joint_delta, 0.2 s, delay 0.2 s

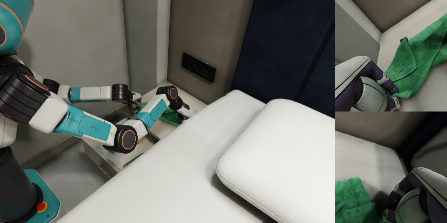R joints 60 15 -24 64 -6 -72 60, 757 -263 135, -1 1 -100, 75 -67 -1, 0, tips 15 36 122, 21 51 120, 4 49 124, -12 47 120, -28 50 106. L joints 52 1 -50 81 -16 -85 71, 642 -28 135, 4 2 -100, -93 -37 -4, 1, tips 15 -37 123, 22 -54 121, 3 -51 124, -12 -47 119, -28 -51 106. Torso joints 36. Camera 28 -778 1035, 55 48 -69, 69 -73 4

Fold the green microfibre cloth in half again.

R498501501509500492499500t501501499i500508502m500509501r499513501l498509502 L499500500499500501500499t502483493i499508497m501506497r500499500l500501499
